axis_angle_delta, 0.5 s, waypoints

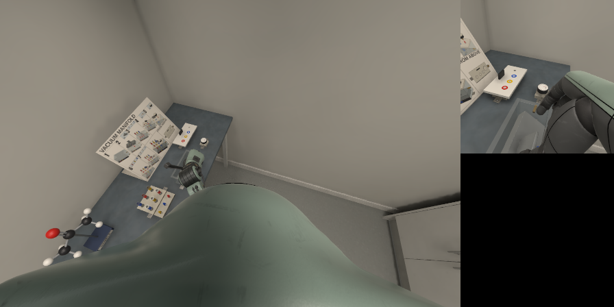R 473 270 1003, 15 46 -87, 96 -27 2, 43, tips 19 14 149, 19 99 150, 8 52 90, -14 49 80. Base. Camera 98 6 1749, 52 5 -85, 9 -100 0

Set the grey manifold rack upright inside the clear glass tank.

position: -0.1 0.0 -2.1; rotation: 0.82 -0.55 -0.14 0.7; gripper: 3.6; thumb: 0.0 0.6 0.0; index: 0.0 -0.4 0.0; middle: -0.1 0.0 0.0; ring: 0.0 0.0 0.0
base: 0.0 0.0 0.0
